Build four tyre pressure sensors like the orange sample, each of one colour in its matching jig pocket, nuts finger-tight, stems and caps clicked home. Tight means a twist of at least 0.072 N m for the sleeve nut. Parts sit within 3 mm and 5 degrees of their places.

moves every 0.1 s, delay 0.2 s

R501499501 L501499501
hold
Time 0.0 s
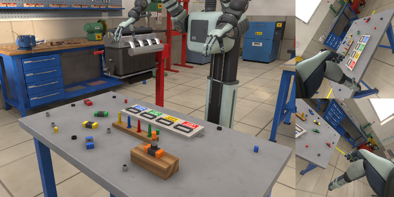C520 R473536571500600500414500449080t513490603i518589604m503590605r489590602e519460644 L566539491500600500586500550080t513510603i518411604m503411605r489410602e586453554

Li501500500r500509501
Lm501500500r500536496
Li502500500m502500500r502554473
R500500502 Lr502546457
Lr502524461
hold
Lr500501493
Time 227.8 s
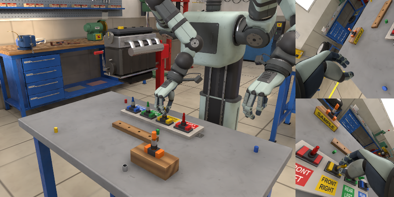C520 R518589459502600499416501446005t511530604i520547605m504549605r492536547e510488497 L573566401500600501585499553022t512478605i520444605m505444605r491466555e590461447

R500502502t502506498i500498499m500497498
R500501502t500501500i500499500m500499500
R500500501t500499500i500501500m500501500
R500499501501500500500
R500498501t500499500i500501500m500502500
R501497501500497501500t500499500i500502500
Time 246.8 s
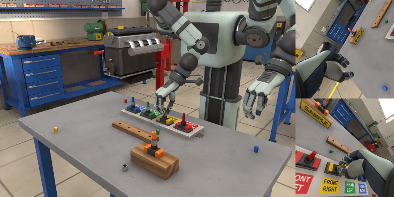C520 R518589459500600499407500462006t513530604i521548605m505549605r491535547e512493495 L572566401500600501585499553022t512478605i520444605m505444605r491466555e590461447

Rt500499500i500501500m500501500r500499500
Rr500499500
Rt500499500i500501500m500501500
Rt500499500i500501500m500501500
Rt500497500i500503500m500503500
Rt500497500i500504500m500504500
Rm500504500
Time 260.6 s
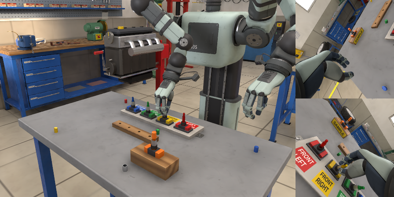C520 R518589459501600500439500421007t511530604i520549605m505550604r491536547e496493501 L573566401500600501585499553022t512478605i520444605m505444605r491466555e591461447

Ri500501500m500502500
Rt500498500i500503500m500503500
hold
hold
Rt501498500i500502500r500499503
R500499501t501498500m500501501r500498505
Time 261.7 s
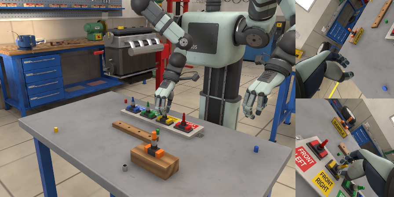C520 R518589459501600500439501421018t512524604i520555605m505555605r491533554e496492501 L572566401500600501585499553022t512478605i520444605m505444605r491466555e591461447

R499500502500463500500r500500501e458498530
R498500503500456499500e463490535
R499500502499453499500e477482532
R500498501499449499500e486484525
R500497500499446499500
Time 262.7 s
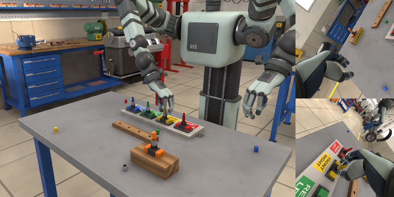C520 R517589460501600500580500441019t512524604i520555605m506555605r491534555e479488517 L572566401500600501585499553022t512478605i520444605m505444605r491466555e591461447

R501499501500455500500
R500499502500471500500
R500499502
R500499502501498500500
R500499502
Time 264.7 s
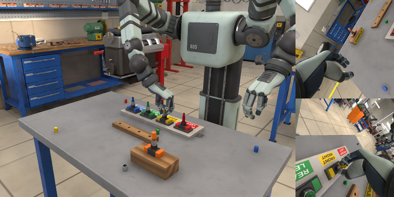C520 R517590459500600500584500446008t512528604i520549605m505549605r491534553e479489516 L572566401500600501585499553022t512478605i520444605m505444605r491466555e591461447

R501500502500548500500t502508497m500496498r500500498
R501500501500548500500t502509497i499494498m500495498r500500498
R501501501500547500500r500501498e520494482
R501501501500547500500r500501498e522502476
R501501501500547501500r500501498e520514472
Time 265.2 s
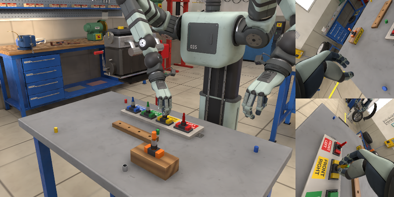C520 R517589460501600501521500402007t512529604i520548605m505549605r491534550e480486518 L572566401500600501584499553022t512478605i520444605m505444605r491466555e591461447

R501501501500544501500e528516468
R501500501499541500500e535513468
R501500501499530500500r500501499e528510477
R501500501500514501500
hold
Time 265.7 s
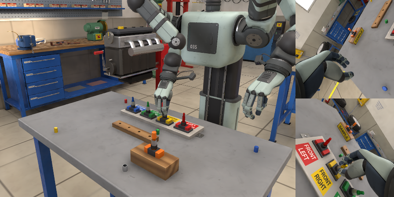C520 R518590460501600499448500415006t512529604i520548605m505548605r491535548e493490505 L572566401500600501585499553022t512478605i520444605m505444605r491466555e591461447

Rt503508498r500501499
Rt502505499i499496499m500497499
hold
Rt501504499i499497499m500499499
Rt500501500i500499500m500499500
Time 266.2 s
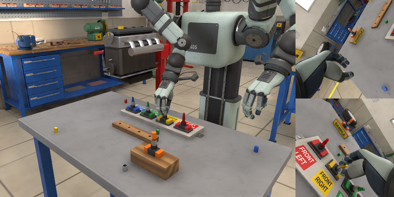C520 R517590459500600500442500418007t512528604i520548605m505548605r491536546e497491502 L572566401500600501585499553022t512478605i520444605m505444605r491466555e591461447

Rt500500499i500501500m500501500
Rt500499500
Ri500501500m500501500
Rt500499500i500501500m500501500
Rt500497500i500503500m500504500
hold
Rt500498500
Ri500503500m500503500r500499504
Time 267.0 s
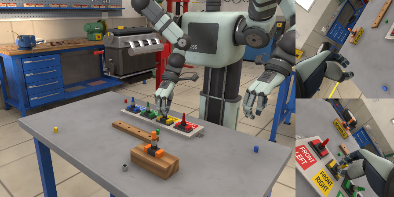C520 R518590459500600500442500418012t512526604i520551606m506551605r491536546e497491502 L572566401500600501585499553022t512478605i520444605m505444605r491466555e591461447

R500499501
R500498501t501499501r500500505
R500497501r500499505
R500497502
R500497502500495500500r500499503
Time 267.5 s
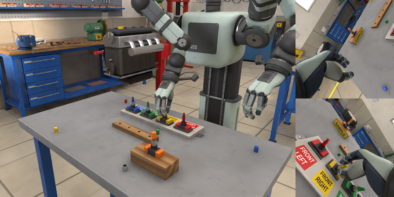C520 R518590459500600500442500418018t512524604i520555605m506555605r491536550e497491502 L572566401500600501585499553022t512478605i520444605m505444605r491466555e591461447

R500498502500481500500r500499502
R499499502500467500500
R498500502500459499500e464490533
R499499502500456499500e478483529
R500497501499454500500e480490526
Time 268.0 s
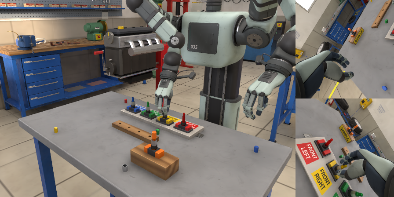C520 R518589460500600500471501404019t513523605i520555605m506555605r491534555e485488511 L573566401500600501585499553022t512478605i520444605m505444605r491466555e591461447

R501498501499453500500
R500499501499454499500
R499499501500458499500
R499499501500472499500
R500499501500488500500
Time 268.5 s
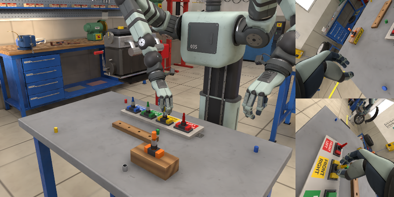C520 R517589460500600500541500409019t513523605i520555605m506555605r491534555e478487520 L573566401500600501584499553022t512478605i520444605m505444605r491466555e591461447

R501500502500497500500
hold
hold
R499499501500501500500t500502500i500498500m500499500
R499499501500502500500t500506500i500495500m500495500
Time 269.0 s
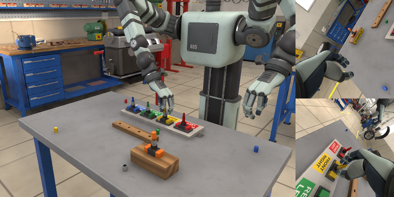C520 R517589460501600500563500423019t513523605i520555605m506555605r491534555e477488520 L573566401500600501584499553022t512478605i520444605m505444605r491466555e591461447

R500499501i500494500
Rt500506500i500494500m500495500
Rt500503499i500498499m500499499
Rt501510496i499496498m499496498r500500499
Rt502517493i498493497m499493496r500500497
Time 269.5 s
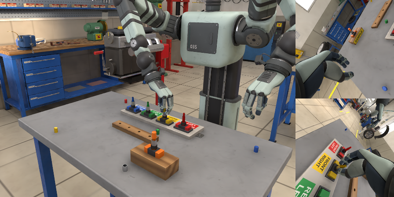C520 R517589460501600500562500421009t513528605i520550606m506551606r491534555e477488520 L572566401500600501585499553022t512478605i520444605m505444605r491466555e591461447

R500500501t502519492i498492497m499491496
R500501501500503500500i498491496
R500502501500507500500i498490496m500491496r500500498
R501503501500511500500r500500498
R501504501500517500500t502517493r500500498
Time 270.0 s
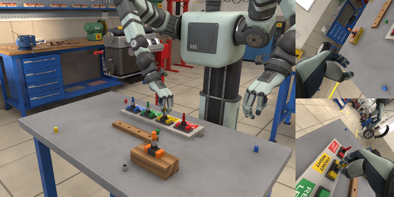C520 R517589460501600500560500420004t513532603i520549605m504550604r492534552e477488520 L572566401500600501585499553022t512478605i520444605m505444605r491466555e591461447

R501504502500531500500r500500498
R501504502501544500500
R501504501501547500500r500501498e518503479
R501505501500546500500e515517475
R501504501500544500500e522519469
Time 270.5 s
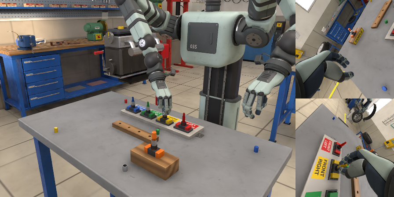C520 R517589460501600500521500402004t512532603i520549605m505549604r492534550e480486517 L572565401500600501585499553022t512478605i520444605m505444605r491466555e591461447

R500504501500543500500e537512464
R500504501501544501500i498492497r500501499e546509464
R500504501501547501500
R500504501500549500500e552508473
R500504501500547500500t508517494m500490496r500501499
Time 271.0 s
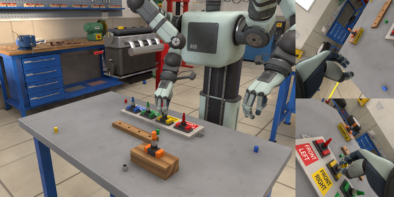C520 R518590459501600500440501420004t509532603i520547604m505550604r491535548e500492500 L573566401500600501585499553022t512478605i520444605m505444605r491466555e591461447

R499504502500540500500
R500504503500523500500t511517493i499495498m500489495e512515491
Re503509496
hold
R500504502t512517493
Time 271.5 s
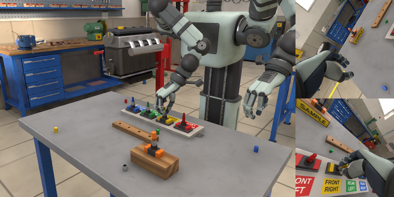C520 R518590459501600500405500469003t507532603i520545603m505551605r491536547e512495494 L573566401500600501584499553022t512478605i520444605m505444605r491466555e590461447

Rt508511496i499497499m499493497
R500503502t502503500i500499500m500498500
R500502502t499500500i500501500m500501500
R500501502t500499500
R500499502i500501500m500501500
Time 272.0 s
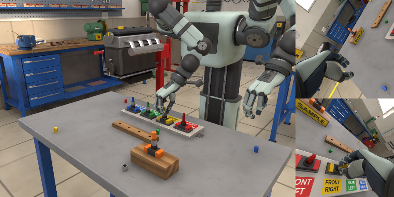C520 R518590459500600499405500470004t507531603i520546604m505551605r491537547e512495494 L573566401500600501585499553022t512478605i520444605m505444605r491466555e590461447

R500496503t501499500i500501500m500501500
R500495503t501497500i500504500m500504500
R500497502500501500500t504493501i500508501m500506500r500499503
Rt505492501i499510501m500506500r500498505
Rt505495501i499506501m500502500r500498506
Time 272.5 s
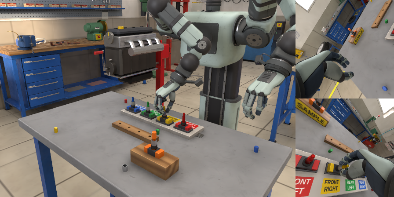C520 R518589459501600500405501470009t506529603i521548604m505554605r491537547e512494494 L572566401500600501585499553022t512478605i520444605m505444605r491466555e591461447

Rm500499500r500498505
R500497501r500499504 L499497502t500502500i500497501m500497501
R500490502e502490503 L497490502t500503500i500497501m500496501
R497483505500499500500e500481507 L491485501500498500500i500497500
R489477511500496500500e496470514 L475489498500492500500m500498500
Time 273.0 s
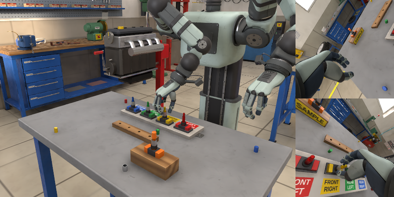C520 R518589459501600500404501471022t512522604i520556605m505557605r492534554e512494494 L572565401500600501584499553022t512478605i520443605m505444605r491466555e590461448

R480476518500494500500e489465521 L459497497500486500500
R469482526500491500500e475468527 L448503496499484500500
R462488531500488500500e463478530 L445505495499483500500
R459492533500487500500 L445507495500483500500
R460492533500487500500 L446508495500483501500e472513512
